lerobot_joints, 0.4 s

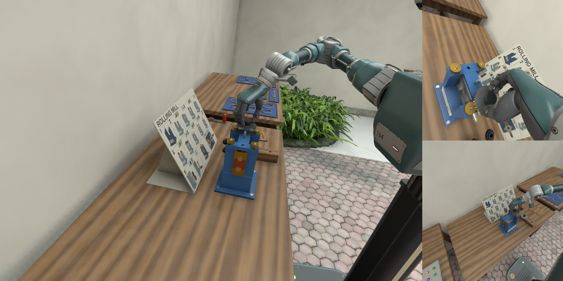R joints 125 72 -125 126 -97 48 -156, 469 -186 1010, 0 0 -100, 85 53 0, 35, tips 15 22 124, 24 71 125, 6 72 125, -10 40 66, -22 39 59. Torso joints 684. Base. Camera 533 618 1362, 7 -87 -49, -99 -12 8
{"j1.pos": 124.6, "j2.pos": 71.5, "j3.pos": -124.9, "j4.pos": 125.5, "j5.pos": -97.4, "j6.pos": 48.1, "j7.pos": -155.6, "grip.pos": 36, "thumb_x.pos": 14.8, "thumb_y.pos": 21.6, "thumb_z.pos": 124.3, "index_x.pos": 24.0, "index_y.pos": 71.0, "index_z.pos": 125.5, "middle_x.pos": 6.2, "middle_y.pos": 71.8, "middle_z.pos": 125.2, "ring_x.pos": -10.0, "ring_y.pos": 40.5, "ring_z.pos": 65.6, "little_x.pos": -21.6, "little_y.pos": 39.4, "little_z.pos": 59.2, "t1.pos": 684.0, "forward.pos": 0.0, "left.pos": 0.0, "turn_left.pos": 0.0}

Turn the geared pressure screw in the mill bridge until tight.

{"j1.pos": 122.7, "j2.pos": 71.0, "j3.pos": -122.3, "j4.pos": 128.2, "j5.pos": -106.1, "j6.pos": 52.7, "j7.pos": -139.3, "grip.pos": 8, "thumb_x.pos": 18.1, "thumb_y.pos": 56.4, "thumb_z.pos": 112.4, "index_x.pos": 21.5, "index_y.pos": 52.0, "index_z.pos": 120.0, "middle_x.pos": 5.7, "middle_y.pos": 53.6, "middle_z.pos": 118.8, "ring_x.pos": -9.9, "ring_y.pos": 40.4, "ring_z.pos": 62.6, "little_x.pos": -20.5, "little_y.pos": 39.4, "little_z.pos": 56.7, "t1.pos": 683.7, "forward.pos": -0.1, "left.pos": 0.0, "turn_left.pos": 0.0}
